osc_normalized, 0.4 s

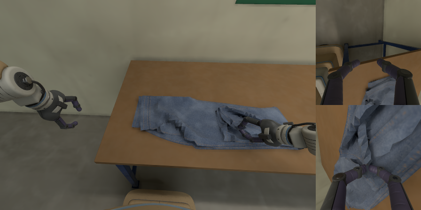R 405 -333 843, 58 27 -77, -70 -33 -64, 0, tips 0 -9 143, 0 7 143. L 377 334 921, 34 0 -94, 94 0 34, 39, tips 0 28 146, 0 -27 147. Base. Head 3 49. Camera 103 4 1319, 66 4 -75, 6 -100 0

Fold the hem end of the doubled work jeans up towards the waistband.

[-0.007, 0.013, 0.043, 0.001, -0.012, -0.028, 1.00, 0.000, 0.000, 0.000, 0.000, -0.010, -0.008, 0.000, 0.000, 0.000, 0.000, 0.000, 0.000, 0.39, 0.000, 0.000, 0.000, 0.000, 0.000, 0.000, 0.000, 0.000, 0.000, 0.000, 0.000]
